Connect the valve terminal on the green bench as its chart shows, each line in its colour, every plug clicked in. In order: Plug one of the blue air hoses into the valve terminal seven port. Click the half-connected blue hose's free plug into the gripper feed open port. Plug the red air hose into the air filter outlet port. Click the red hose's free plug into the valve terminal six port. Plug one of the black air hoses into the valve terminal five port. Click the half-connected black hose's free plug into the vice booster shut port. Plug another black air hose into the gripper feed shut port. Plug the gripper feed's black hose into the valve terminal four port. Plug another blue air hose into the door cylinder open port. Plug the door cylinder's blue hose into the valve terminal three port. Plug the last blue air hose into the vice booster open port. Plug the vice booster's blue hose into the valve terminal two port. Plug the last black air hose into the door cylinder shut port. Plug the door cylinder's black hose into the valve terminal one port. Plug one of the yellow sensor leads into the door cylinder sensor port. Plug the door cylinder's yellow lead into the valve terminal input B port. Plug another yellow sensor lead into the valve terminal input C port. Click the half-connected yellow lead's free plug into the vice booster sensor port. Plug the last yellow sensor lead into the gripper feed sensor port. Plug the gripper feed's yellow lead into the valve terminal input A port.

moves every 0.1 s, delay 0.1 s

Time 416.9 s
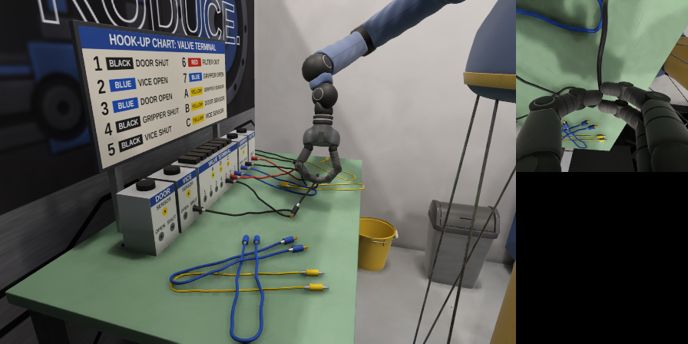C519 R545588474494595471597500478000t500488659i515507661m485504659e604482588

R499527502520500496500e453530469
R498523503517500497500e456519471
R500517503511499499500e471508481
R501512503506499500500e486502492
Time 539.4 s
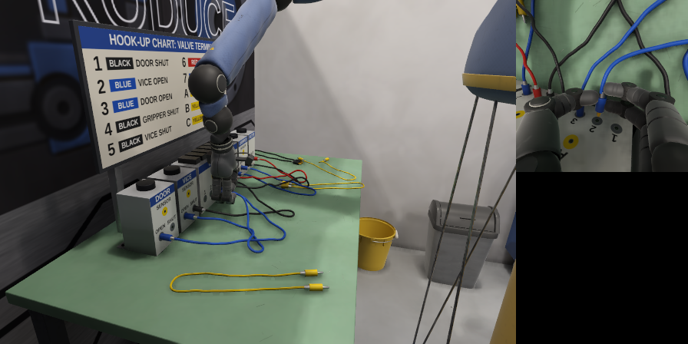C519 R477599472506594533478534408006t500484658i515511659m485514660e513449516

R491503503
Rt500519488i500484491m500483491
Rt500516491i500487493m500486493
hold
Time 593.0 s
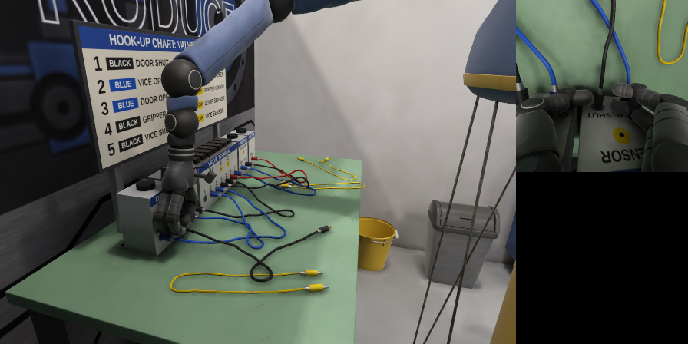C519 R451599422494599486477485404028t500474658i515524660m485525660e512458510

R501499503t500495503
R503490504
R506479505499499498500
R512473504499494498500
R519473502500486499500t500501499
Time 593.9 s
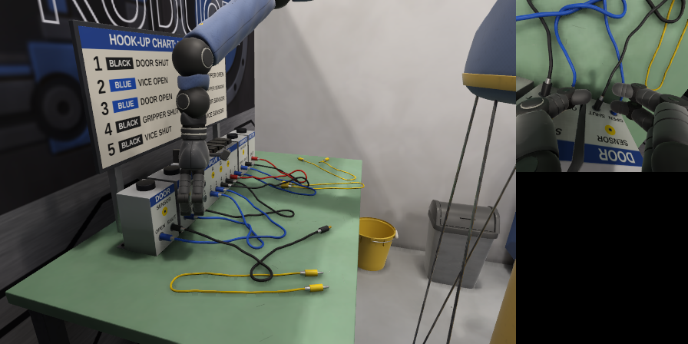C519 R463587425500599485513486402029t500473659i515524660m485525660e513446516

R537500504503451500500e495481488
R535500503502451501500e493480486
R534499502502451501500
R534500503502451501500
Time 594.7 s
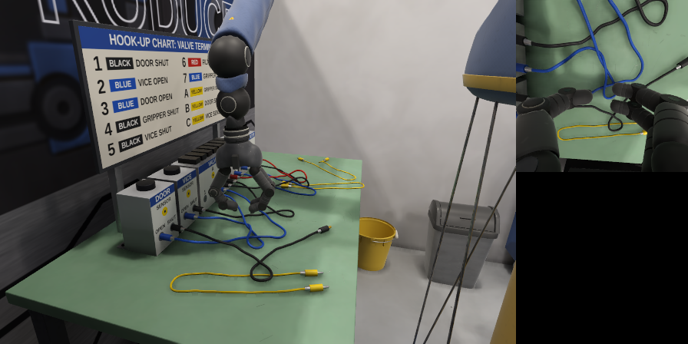C519 R492588428508600499600492499028t500474659i515524660m485525660e510432509

R531499503500452501500
R532499503500452501500
R532499503500451501500
R532499503499451501500
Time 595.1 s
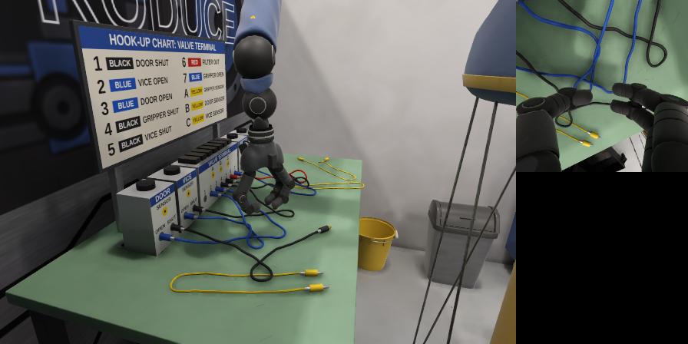C519 R505588430505600503576494564028t500474659i515524660m485525660e509426505

R533500503499451501500
R535500504499451501500e518561558
R537500504499451500500e519563560
R541502510499447500500e517547548
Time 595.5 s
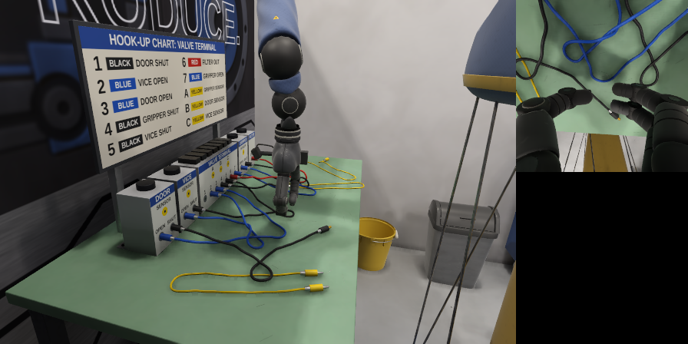C519 R518588431500600503519497598028t500474659i515524660m485525660e510428507

R545504508498448500500e517540535
R543507504499456500500e516541529
R535511503500469499500e511531519
R525516502500481499500
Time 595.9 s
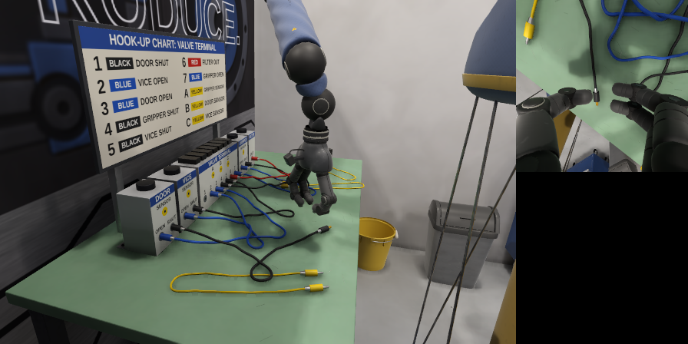C519 R533589434500600501456499590028t500474658i515524660m485525660e516447523

R514519501500492500500
R506517501500498500500
R502510500
hold
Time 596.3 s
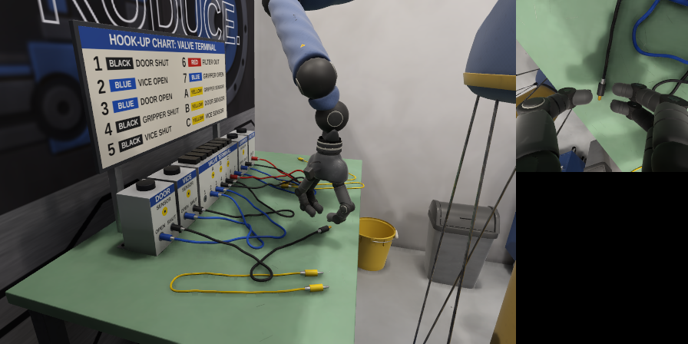C519 R542597435500600500435500576028t500474658i515524660m485525660e518455524

hold
hold
R500506497502499498500
R499513496504498496500
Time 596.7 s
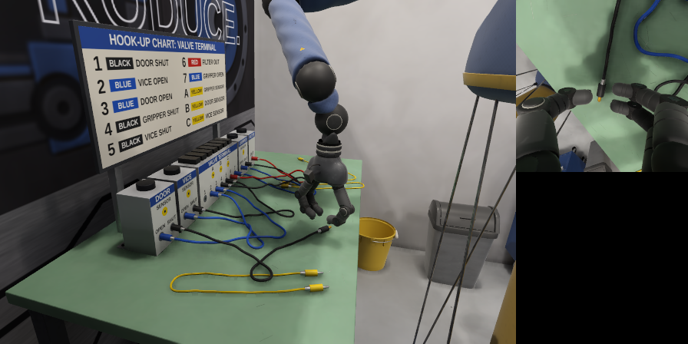C519 R542598435500600500435500576028t500474658i515524660m485525660e518455524

R499518496503499496500
R499519497502500498500
R500516499501500499500
R502511500e505515503
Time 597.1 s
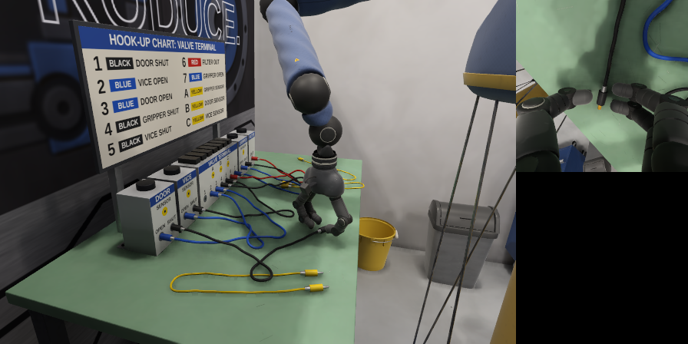C519 R541605434505600504434500575028t500474658i515524660m485525660e516460518

R502505500e505510507
Re503505504
Rt500501500i500500501m500498500
Rt500503499i500498500m500496499
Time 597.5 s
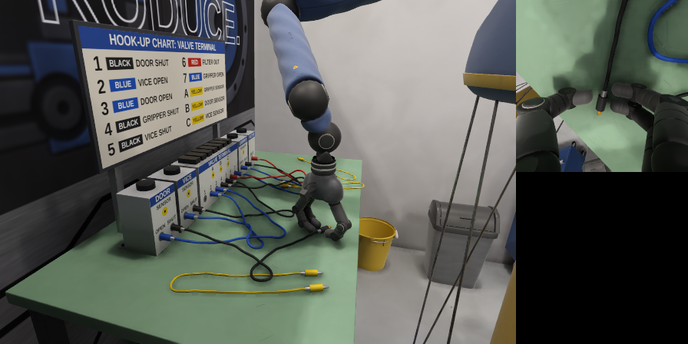C519 R541608434505600504434500575027t500474658i515524659m485525660e517463519

Rt500507497i500495499m500493497
R502499500t500514494i500489497m500489495
R502496500t500519490i500484494m500484492
Rt500516492i500485494m500486494
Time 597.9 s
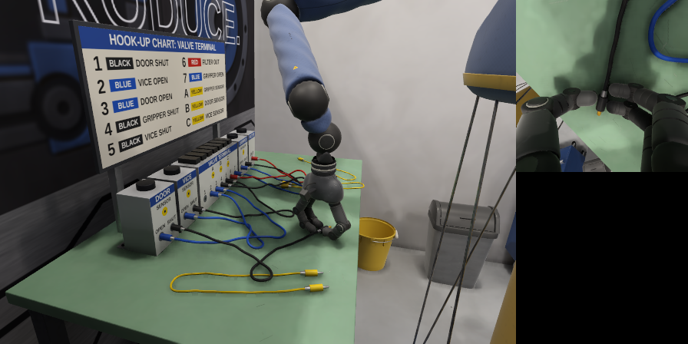C519 R541608434505600504434500575010t500484654i515517657m485516657e517463519

R501497499t500515493i500488495m500487495
Rt500513494i500491497m500488496
R501498499t500511495i500492498m500490497
Rt500511494i500491497m500488496
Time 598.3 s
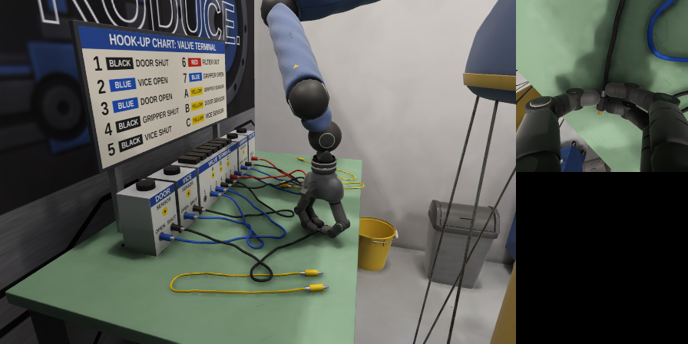C519 R541607434505600504434500575006t500486656i515514657m485515658e517463519

Rt500512493i500490496
hold
Rt500513493i500489496m500487495
hold
hold
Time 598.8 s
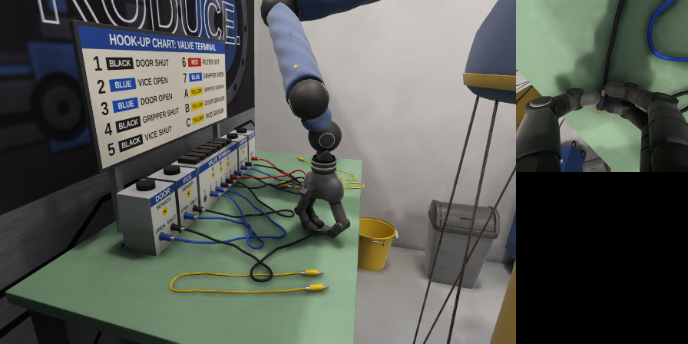C519 R541607434505600504434500575006t500485657i515513658m485515659e517463519

Rt500515491i500489494m500487493
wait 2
R501498499
R501495499
R501489499
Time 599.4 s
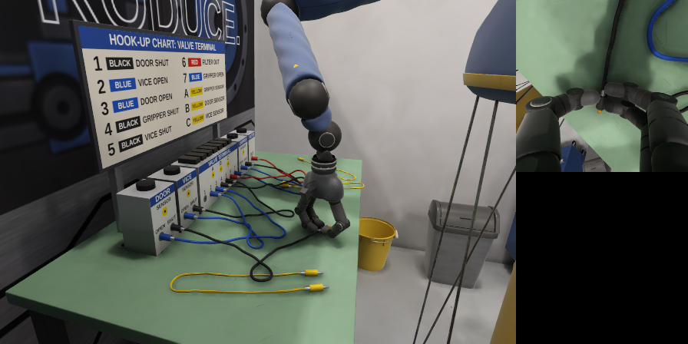C519 R541607434505600504434500575006t500485658i515513659m485514660e517463519

R501479499
R501470499
R501469499
R501473499t500517490i500487493m500484493
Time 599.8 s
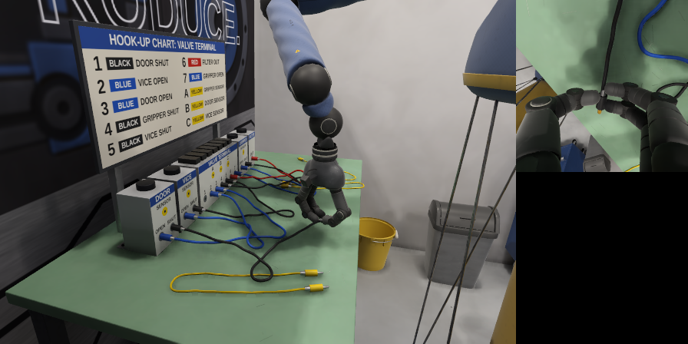C519 R541598434505600504434500575006t500485658i515513659m485514660e517458521

R501483499t500519488i500485492m500483491
R501493499t500516490i500487493m500485492
Rt500515491i500488494m500486493
hold
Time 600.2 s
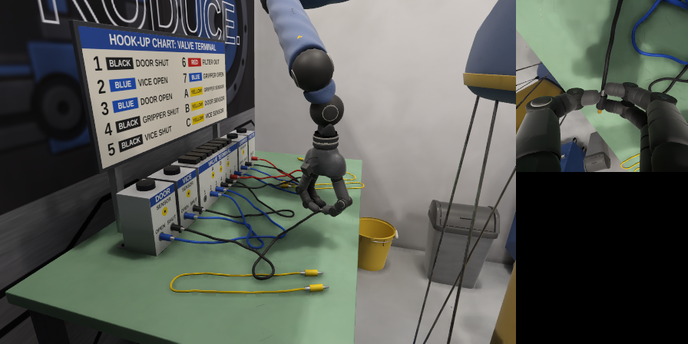C519 R541592434505600504434500575005t500485658i515513659m485514660e516453522

R500498499500501500500
R496490502500509500500
R491481505499519500500
R487473508498531499500t500517490i500487493m500485492
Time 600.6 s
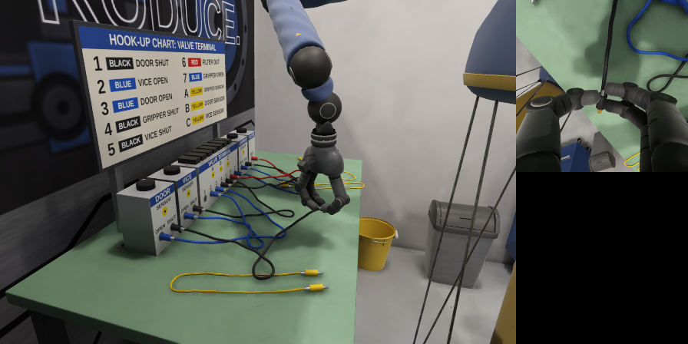C519 R540590435506600504441500581005t500485658i515513660m485514660e517452523

R484470510498541499500t500519488i500485492m500483491e518481538
R481471511498546499500t500520486i500484490m500481489e520482538
R481475510497547499500t500521485i500483490m500480489
R479480509497548500500
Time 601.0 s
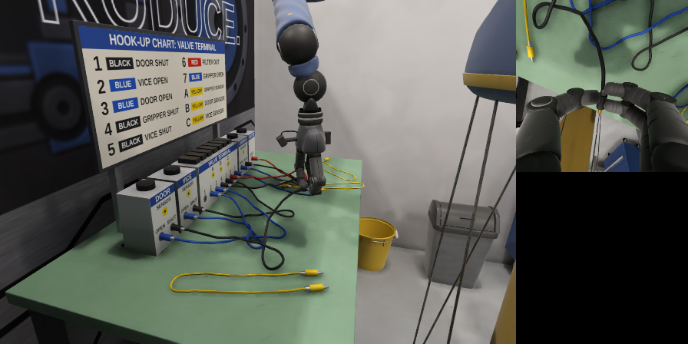C519 R533579439507600497496504600005t500486659i515512660m485514660e523445536

R478486509497549501500
R477494509498549502500e519503525
R477501509498548502500e516505520
R477504507498547502500e513508516
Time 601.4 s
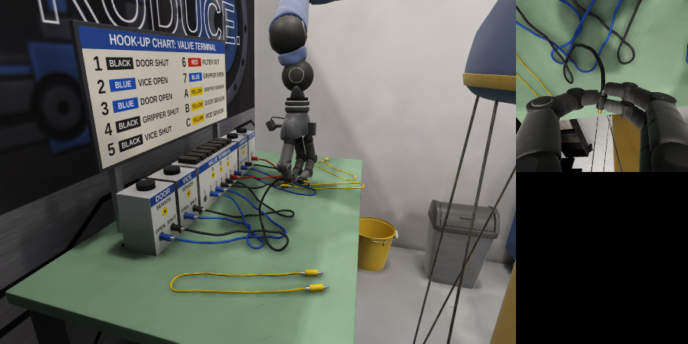C519 R524574443502599490556507583005t500486659i515512660m485514660e532444549

R478506508498548503500e511511511
R478506507499547503500e507512508
R478506507499548503500e503511502
R478506507500548504500e498510497
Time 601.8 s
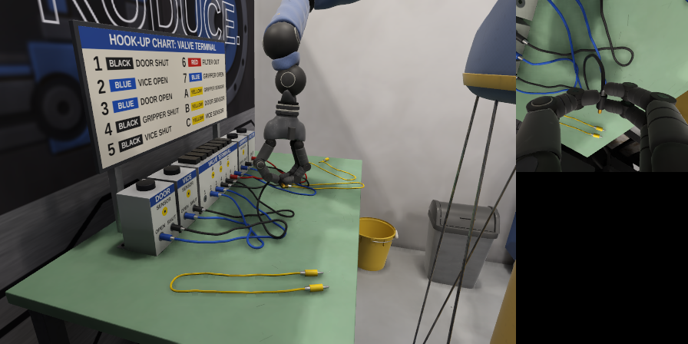C519 R514577446492599490595510528005t500486659i515512660m485514660e536448552

R478506506501548504500e493510491
R479506506501547503500e489507485
R478506506501547503500
R477506506502547503500
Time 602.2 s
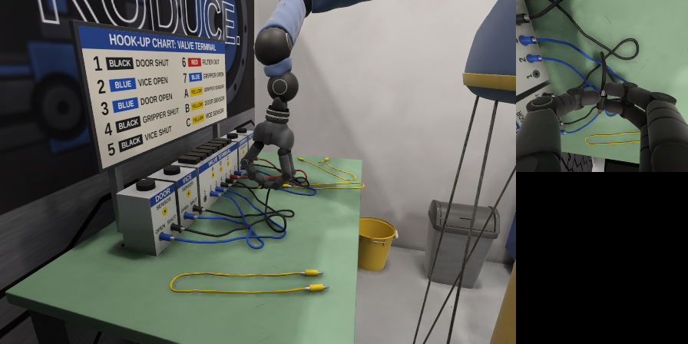C519 R503581451484599500587514452005t500486659i515512660m485514660e533452548

R475507506503547502500
R473507507503547502500e480501470
R471508508503548502500e475483465
R469508509503546501500e476481464
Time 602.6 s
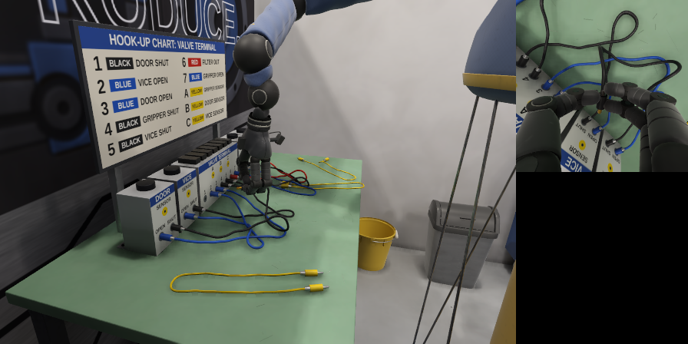C519 R491584455487598514536518408005t500486659i515512660m485514660e526454538

R468509510503543501500e480489466
R472513511502533500500e485494472
R477517511502521500500e491503481
R482522511501510501500e497512491
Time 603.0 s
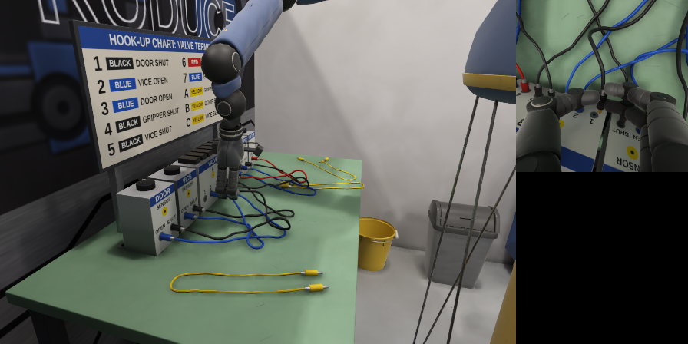C519 R478590460498597523483522404005t500486659i515512659m485514661e517448525

R485527512e500517496
R486520509
R487510505
R492502502
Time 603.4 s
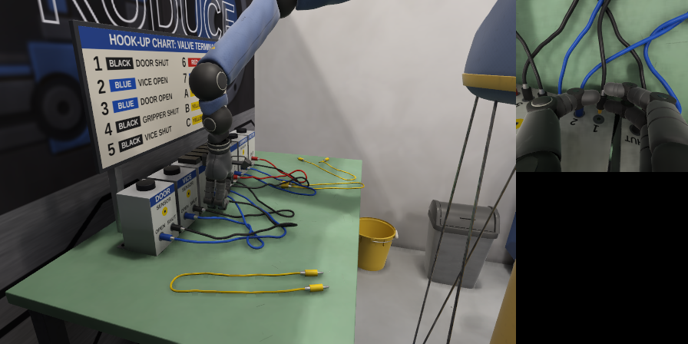C519 R471599464499597523477522405005t500486659i515512659m485514661e516453521

hold
Rt500518488i500486493m500483491
Rt500516490i500488494m500485492
hold
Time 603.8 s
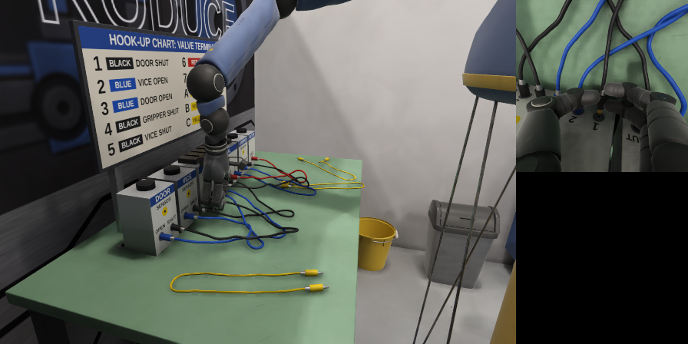C519 R470600465498597523478522405005t500486659i515512659m485514661e516454521

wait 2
R499496499500500499500
R498494499
R498495499500500499500
R498499500
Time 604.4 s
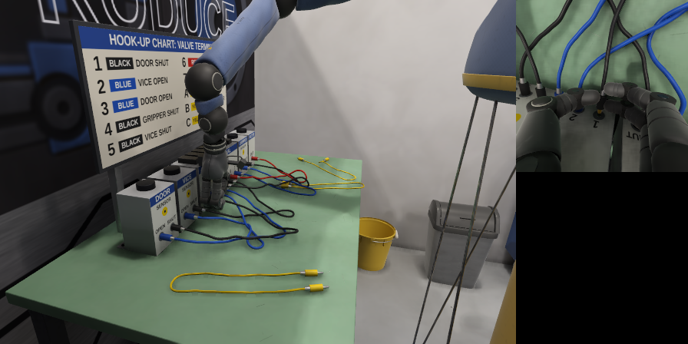C519 R469599465499597523478522405005t500485659i515512660m485514661e516453521

R498500501
R498500501
R498499501
R498499500
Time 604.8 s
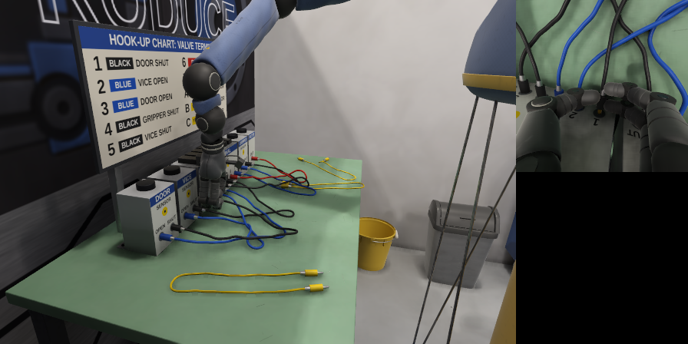C519 R468599465499597523478522405005t500485659i515512660m485514661e516453520

R497498500
R496498501t500518488i500486492m500483491
Rt500520486i500485491m500482490
R497499500t500522484i500483490m500480488
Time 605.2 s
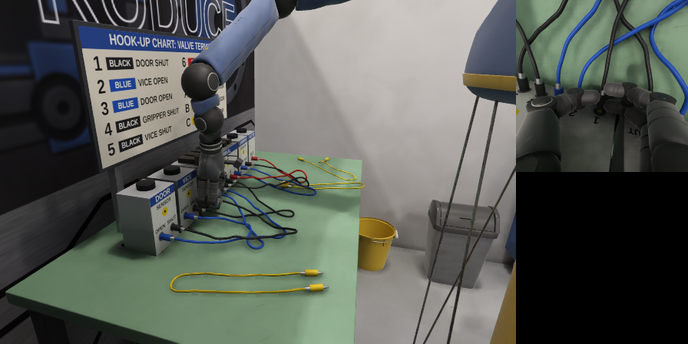C519 R467599466499597523478522405005t500485659i515512660m485514661e516454520

hold
hold
R500498500500498500500
R500498501500496499500
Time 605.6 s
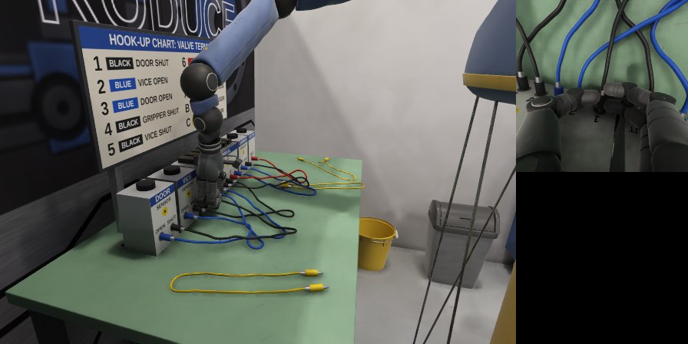C519 R466599466499597523478522405005t500485659i515512660m485514661e516454520

R497498501
R494498501
R491498502
R489498502
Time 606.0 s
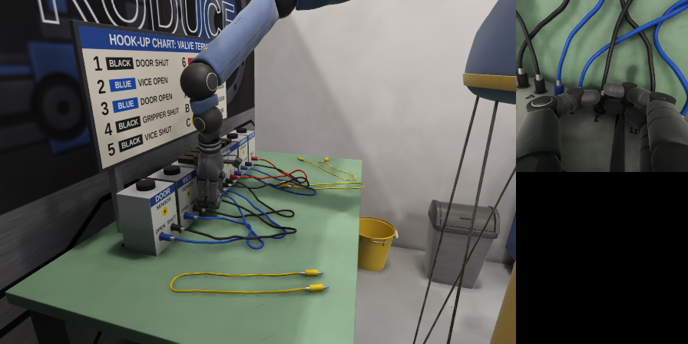C519 R466599466499597523482523404005t500485659i515512660m485514661e516453520

R489499503
R489499503
hold
hold
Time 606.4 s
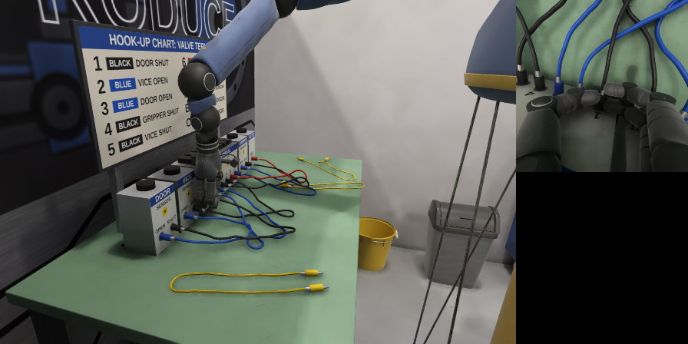C519 R465599466500597523482523404005t500485659i515512659m485514661e515454519

R496499501
R499499500
R500499500
hold
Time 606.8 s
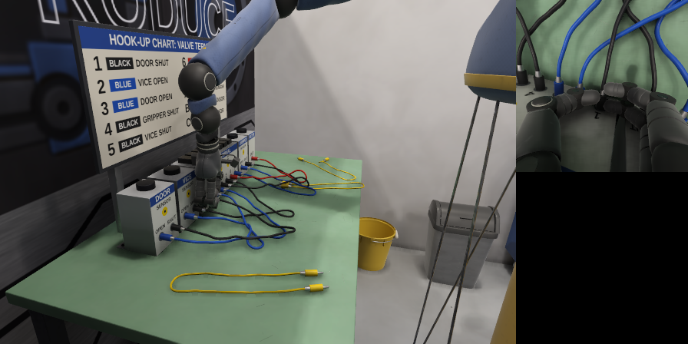C519 R465599466499597523482522404005t500485659i515512659m485514661e515454520

hold
Rt500520486i500485491m500483490
Rt500508493i500496496m500493495
Rt500494499i500508500m500506499
Rt500489501i500512501m500510500
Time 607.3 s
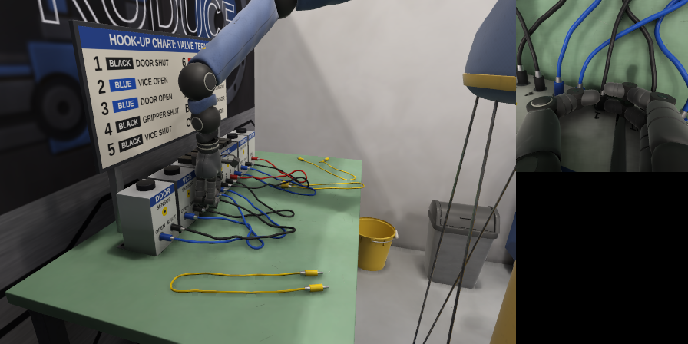C519 R465599466499597523481522404005t500485659i515512659m485514661e516454520

Rt500488502i500513501m500511500
Ri500508501m500510501
Rt500493501i500503500m500509501
Rm500508501
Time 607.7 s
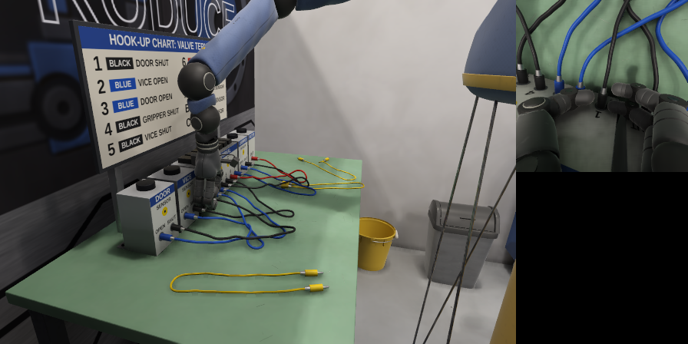C519 R464599467499597523482522404024t500476658i515525660m485521659e516453520

Ri500499500m500508501
hold
R501500498t500497501m500507502
hold
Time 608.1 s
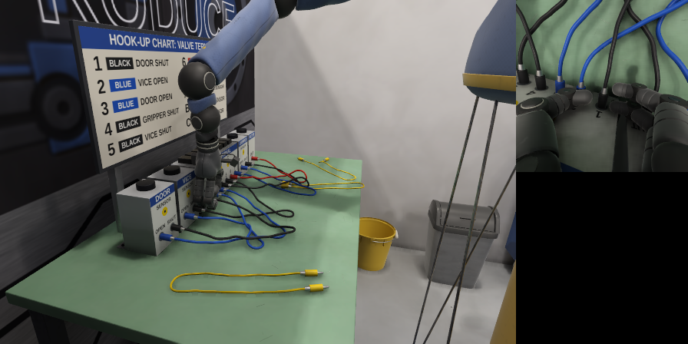C519 R464599467499597523482522404028t500474658i515525660m485523659e516453520

Rm500507503
Rt500498502
R502494496m500507503
R504484493e498490498
R510474497499500500500t500501501
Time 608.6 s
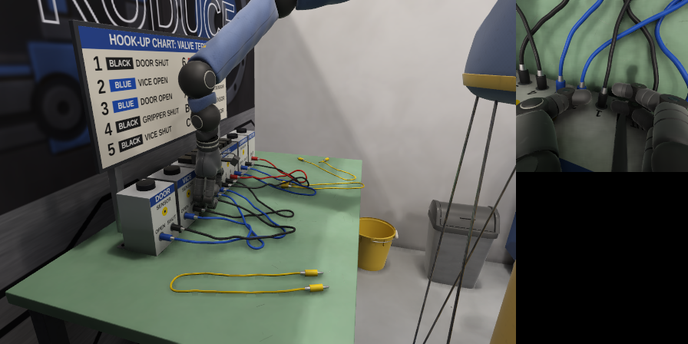C519 R465598467499597523481522404030t500472659i515524660m485525660e516453520

R519467509497501500500t500502499m500501500
R524470527494503500500m500496499e522477546
R525480543492505499500t500502499m500495498e532482557
R524490551491506499500m500495499e541491563
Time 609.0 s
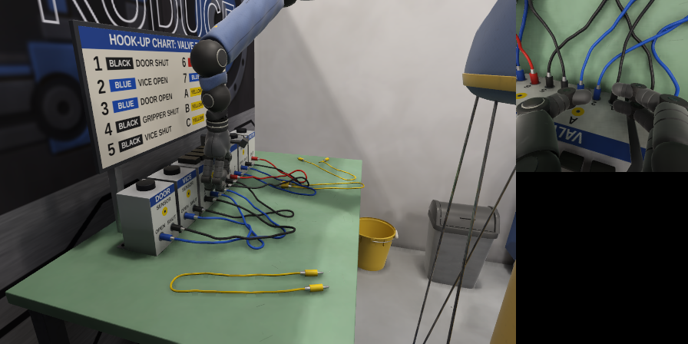C519 R472586473499599517479516404030t500473659i515524660m485528661e521444532

R523493555490506499500m500497499e548495565
R522494554490505500500e551499561
R519498548492504500500e545502549
R517506538495503500500e535506534
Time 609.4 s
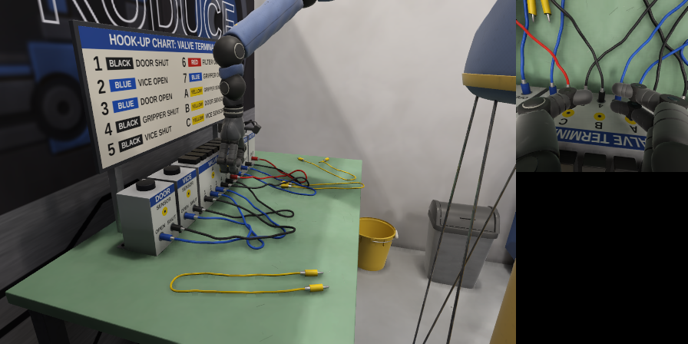C519 R481584495500600503472503404027t500475658i515524660m485524660e540440558

R511513523e519509517
R505515509499501500500e505508504
R502512500
hold
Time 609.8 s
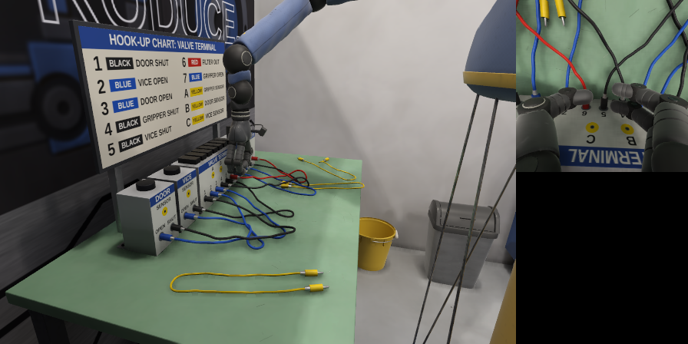C519 R485589503500600500469500405027t500475658i515524660m485524660e549443566

hold
hold
hold
R501499499
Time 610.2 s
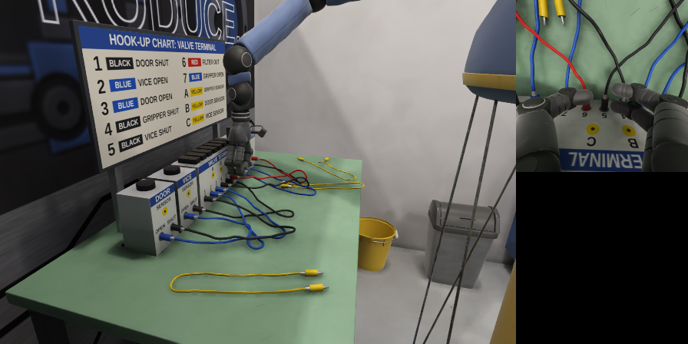C519 R485590503500600500469500405027t500475658i515524660m485524660e550443567

R500502499
R500508499501500501500
R500514498
R500517498
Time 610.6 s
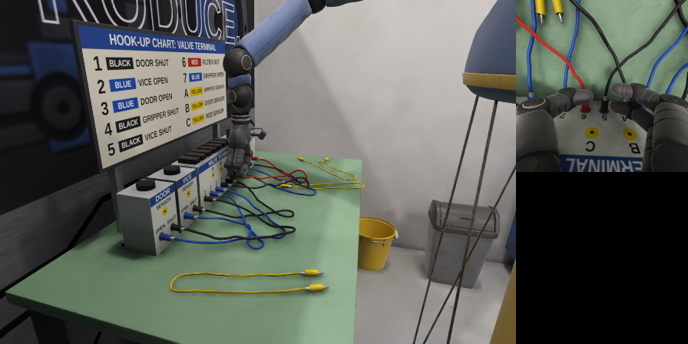C519 R485593503499600500469500405027t500475658i515524660m485524660e549444566

R500517499500500501500
R501514500
R501508499
R501503499
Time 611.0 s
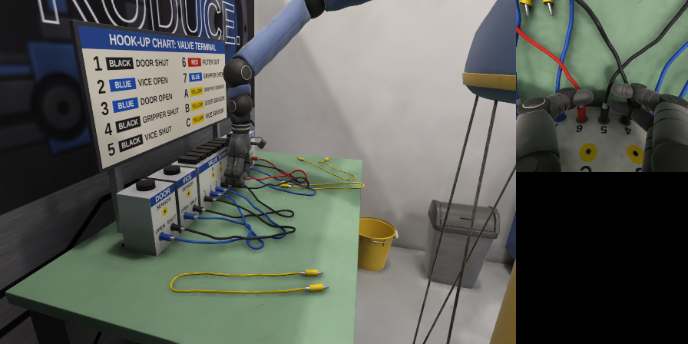C519 R484599503499600500469500405026t500475658i515524660m485524660e548448564

hold
Rt500499501
Rm500501501
Rt500504501i500495500m500496501
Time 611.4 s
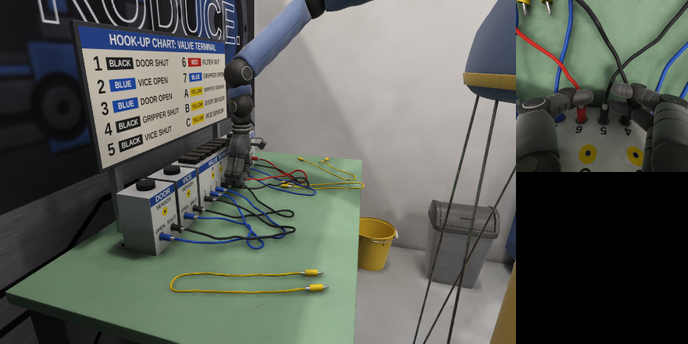C519 R484600503498600500469500405026t500475658i515524660m485524659e548449564

R501501499
R500501498t500504500i500495500m500496501
R500501497t500504500i500495500m500495500
Rt500499499i500495500m500495500
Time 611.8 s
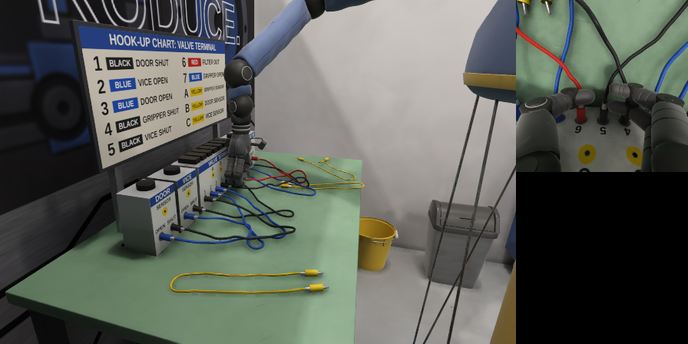C519 R484600503498600500469499405020t500477659i515519660m485520660e548449564

R500501498i500495500m500495500
R500501498i500495499m500495500
Ri500494499m500495500
Rt500501500
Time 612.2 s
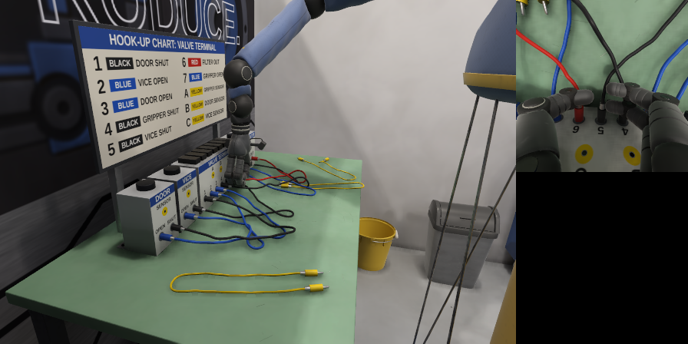C519 R484600502498600500469499405017t500475658i515515660m485516660e547449564

Ri500495500m500495500
Ri500495500m500495500
Ri500495500m500495500
Ri500494499m500495500
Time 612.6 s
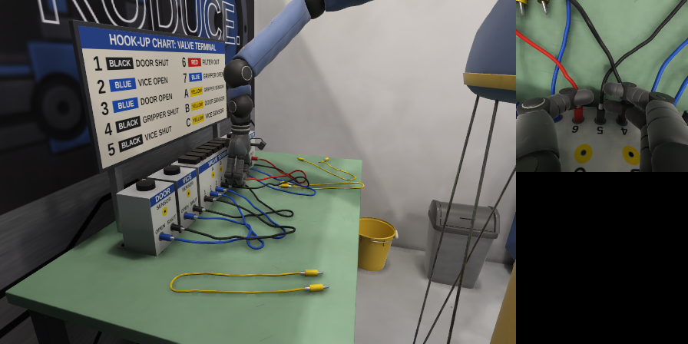C519 R484599501498600500470499405014t500475659i515511661m485514660e547449564

Ri500494499m500495500
Ri500494499m500495500
Rt500504499i500498498m500499499
Rt500507498i500497497m500497498
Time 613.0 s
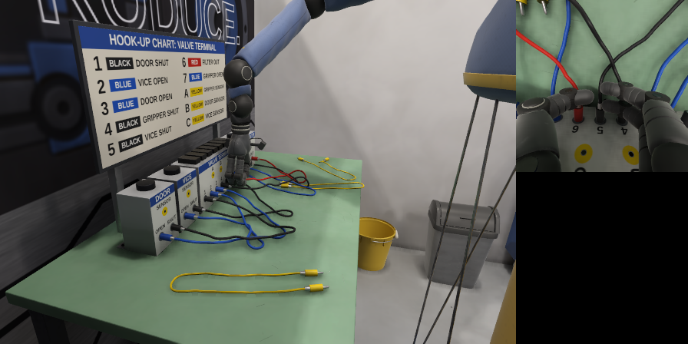C519 R484599502498600500469499405010t500476659i515506661m485511661e547449564

Ri500497498
Rt500505499
hold
Rt500502500i500497499m500497500
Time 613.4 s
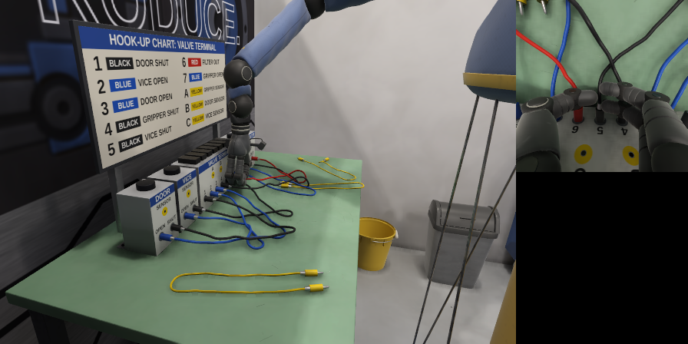C519 R484600502498600500469499405003t500482657i515505660m485510659e547449564

R501499500500500497500t500502500
R501498501500500496500i500497499m500497500
R499499501t500502500i500496498m500496499
R497499501i500496498
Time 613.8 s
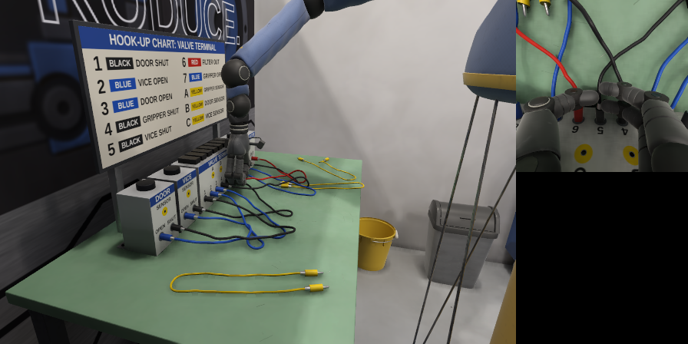C519 R484599502501600499470499405001t500484657i515504660m485509660e547449563

R496499502t500502500
R494500503
R493500503i500496498m500496499
R491500504e495499495
